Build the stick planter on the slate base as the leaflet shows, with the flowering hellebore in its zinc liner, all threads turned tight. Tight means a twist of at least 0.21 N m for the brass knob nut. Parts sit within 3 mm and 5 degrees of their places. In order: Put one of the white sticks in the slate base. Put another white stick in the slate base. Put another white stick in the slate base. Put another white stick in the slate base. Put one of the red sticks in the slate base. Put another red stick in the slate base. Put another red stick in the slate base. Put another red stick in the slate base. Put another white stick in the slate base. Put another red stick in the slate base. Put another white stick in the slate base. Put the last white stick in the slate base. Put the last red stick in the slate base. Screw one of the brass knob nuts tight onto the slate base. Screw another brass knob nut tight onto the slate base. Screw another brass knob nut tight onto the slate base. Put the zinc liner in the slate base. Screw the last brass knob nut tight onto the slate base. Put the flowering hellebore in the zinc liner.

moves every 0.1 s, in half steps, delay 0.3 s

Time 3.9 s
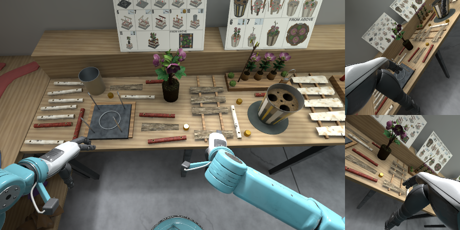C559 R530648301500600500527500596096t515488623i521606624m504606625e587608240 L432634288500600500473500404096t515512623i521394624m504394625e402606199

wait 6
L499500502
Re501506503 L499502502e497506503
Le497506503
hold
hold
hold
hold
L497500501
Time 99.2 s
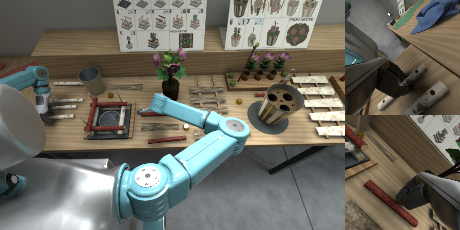C559 R482691373500600499496501600000t515541624i521551626m504549625e545631310 L347695364501600496494504600016t515469624i521438625m504438625e330624329

R500500487t500502499i500498499m500500501
R501500490m500500501
R501500490
R500500487m500499499
R500502487
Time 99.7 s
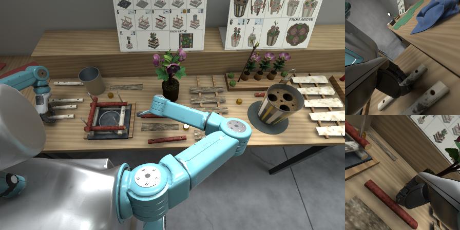C559 R482691370500600499496501600000t515541624i521551625m504550625e546631308 L347695364501600496494504600016t515468624i521438625m504438625e330624329

R501504490
R499504489
R499504489
R500502494
R501498498
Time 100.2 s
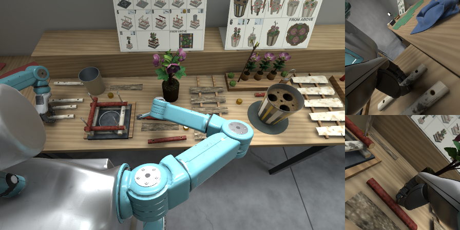C559 R482692367500600499496501600000t515541623i522551625m504549625e547631307 L347695364501600496494504600016t515468624i521438625m504438625e330624329

R500494500t501502500
R500488500t501503500i499497499
R500478500
R500468500
R501462503
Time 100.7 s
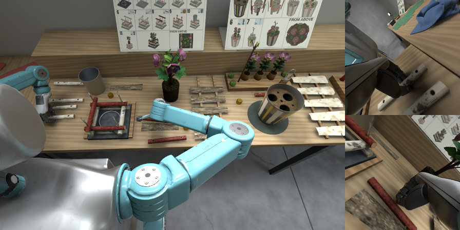C559 R482691365500600499496501600000t515540624i522550625m504549625e547630306 L347695364501600496494504600016t515468624i521438625m504438625e330624329

R499462502
R500476500
R500492500
hold
hold
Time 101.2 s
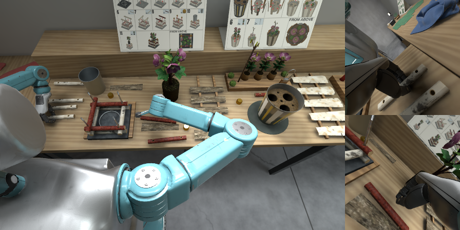C559 R482682365500600500496500600000t515541624i521551625m504549625e548627306 L347695364501600496494504600016t515468624i521438625m504438625e330624329

R496504501490504499500t501501499i500499499m500501500
R491508501479508499500t500495500i500506501m500508501
R487510502471510499500t500488500i501513501m500510500e477496537
R487512500466510499500t500487500i500514500m500515500
R487512500466510501500t500491500m500511500
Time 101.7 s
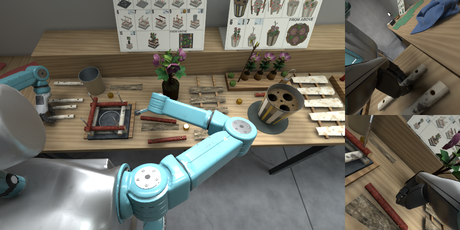C559 R482683365500600492499508600000t515540624i521552625m504551625e546628309 L347695364501600496494504600016t515468624i521438625m504438625e330624329

R487512500465512503500
R487514500468512502500
R489516501472510503500
R494522500480506502500
R496528499489504501500
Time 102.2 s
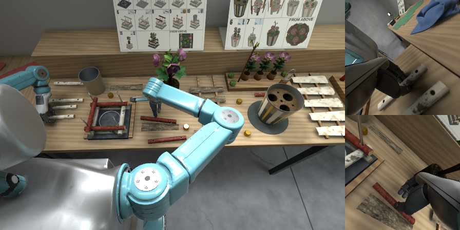C559 R478686364497592462509538592023t515528624i521566625m504566625e539628318 L347695364501600496494504600016t515468624i521438625m504438625e330624329

R498528499
R500524500
R500516500
hold
hold
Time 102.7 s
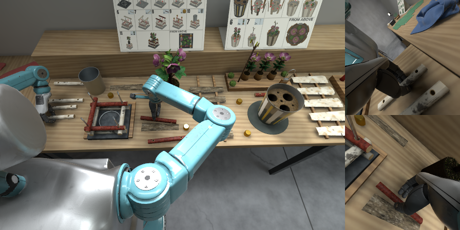C559 R477692363494588453512548587023t515527624i521566625m504566625e535631320 L347695364501600496494504600016t515468624i521438625m504438625e330624329

Rt500502500i500497500m500498500
Rt500504500i500495500m500495500
Rt500504500
Rt500504500i500495500m500495500
Rt500503500i500495500m500495500
Rt500503500i500495500m500495500
